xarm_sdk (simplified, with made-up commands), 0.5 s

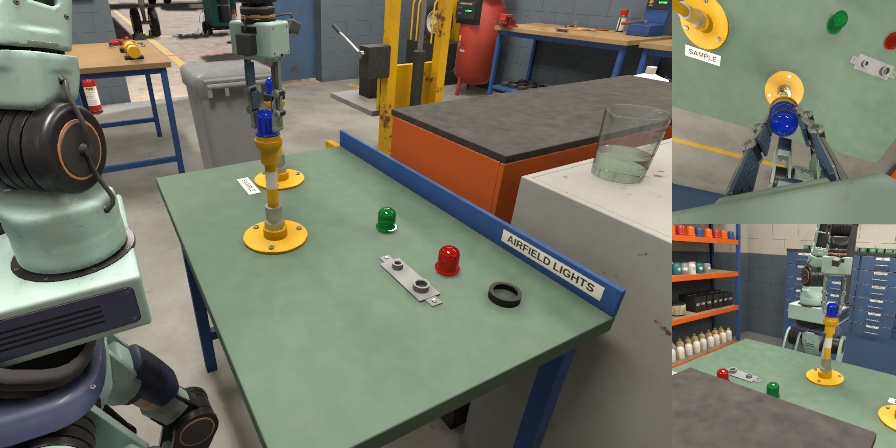R 396 237 1084, 1 1 -100, 54 -84 0, 40. Base. Camera 108 -612 1335, 41 77 -49, 88 -47 0
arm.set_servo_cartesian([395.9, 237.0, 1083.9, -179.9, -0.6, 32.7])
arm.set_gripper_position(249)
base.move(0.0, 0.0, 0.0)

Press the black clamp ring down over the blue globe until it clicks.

arm.set_servo_cartesian([395.9, 236.9, 1082.7, -179.9, -0.7, 32.9])
arm.set_gripper_position(355)
base.move(0.0, 0.1, 0.0)
